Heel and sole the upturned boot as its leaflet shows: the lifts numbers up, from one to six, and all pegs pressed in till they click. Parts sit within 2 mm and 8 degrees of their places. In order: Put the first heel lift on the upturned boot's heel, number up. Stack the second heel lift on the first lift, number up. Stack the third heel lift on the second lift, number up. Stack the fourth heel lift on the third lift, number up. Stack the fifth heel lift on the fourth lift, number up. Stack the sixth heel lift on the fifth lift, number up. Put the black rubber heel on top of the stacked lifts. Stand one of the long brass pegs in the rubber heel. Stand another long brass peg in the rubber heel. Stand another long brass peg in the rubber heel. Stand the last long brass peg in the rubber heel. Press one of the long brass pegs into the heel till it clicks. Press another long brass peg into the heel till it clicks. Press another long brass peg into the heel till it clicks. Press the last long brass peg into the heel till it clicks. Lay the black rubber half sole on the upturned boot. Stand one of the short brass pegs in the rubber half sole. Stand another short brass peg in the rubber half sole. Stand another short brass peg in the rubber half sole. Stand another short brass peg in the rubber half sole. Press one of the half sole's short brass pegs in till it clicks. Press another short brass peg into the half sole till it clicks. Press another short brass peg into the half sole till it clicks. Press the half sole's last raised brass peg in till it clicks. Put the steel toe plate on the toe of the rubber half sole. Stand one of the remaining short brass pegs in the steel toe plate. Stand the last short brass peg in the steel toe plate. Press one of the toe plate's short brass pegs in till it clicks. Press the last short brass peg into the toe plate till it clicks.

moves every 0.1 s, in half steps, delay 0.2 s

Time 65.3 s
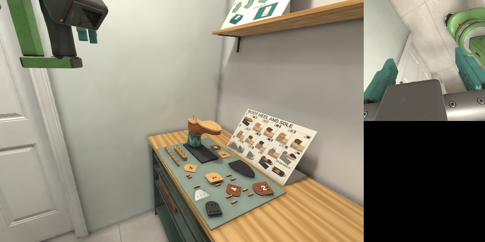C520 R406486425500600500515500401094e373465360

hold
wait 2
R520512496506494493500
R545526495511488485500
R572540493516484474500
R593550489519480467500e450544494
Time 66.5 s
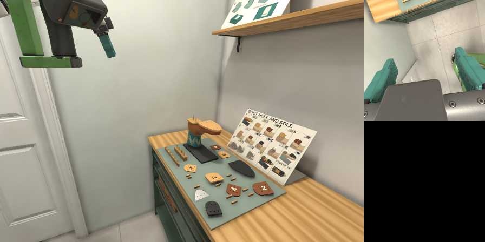C520 R431500423527594520536509407094e361477359

R603552488513480456500e485562510
R603552488512482454500e492562514
R602550486512482454500
R602550486510482455500
R602550486508484454500
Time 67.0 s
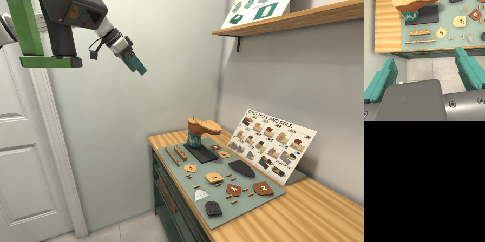C520 R458514420554575539556503418094e356493361

R601550484504484451500
R603546479497482448500
R600538471477476442500
R596530466459470439500e577638532
R583520465442466439500e586632522
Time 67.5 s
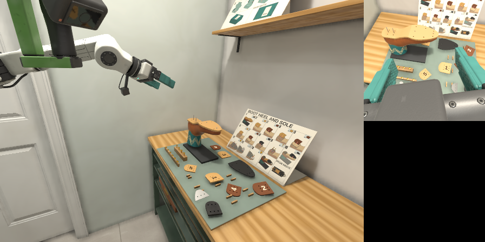C520 R485527416572545553566479428094e362512369

R568510465430466444500e589614512
R553502464424464448500e589592508
R544496463421464452500e588572504
R541494462420464454500e587558502
R539494463420464454500e588548500
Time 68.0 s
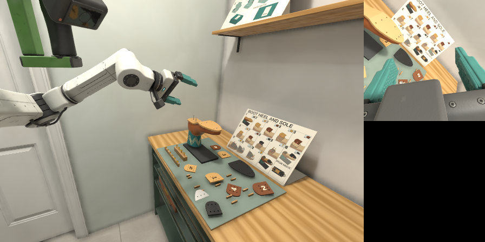C520 R505531406576535555554419477094e384543374

R541496462422462455500e589542497
R541496462423460457500e590534495
R545502456424458459500e597530490
R549510451425456463500e617550469
R554522440427454468500e643568442
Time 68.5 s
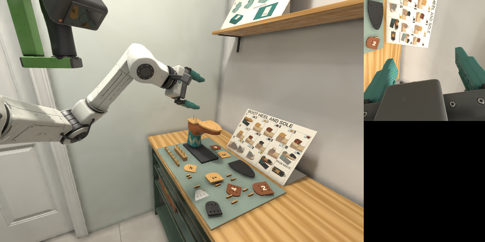C520 R516530396574543552512416553094e408556374

R556536430432454475500e648570422
R553544432447462484500e626560416
R547544439460472492500e608554408
R542544443469476497500e600550394
R542548443472476500500e593544386
